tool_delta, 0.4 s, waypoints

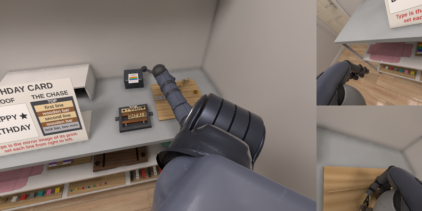R 41 621 694, 0 100 0, 46 0 89, 11, tips 15 28 125, 15 63 126, 7 43 68, -9 40 61, -21 40 55. L -600 555 1, 0 100 0, 87 0 -49, 96, tips 15 12 123, 21 -106 124, 4 -106 125, -13 -107 122, -28 -104 102. Base. Head -60 48. Camera 655, 0 75 67, 100 0 0

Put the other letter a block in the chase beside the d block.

R500500490499500499489t501513497i502488496m500500496r500501496l500501497 L500500500 B500500500 E500500
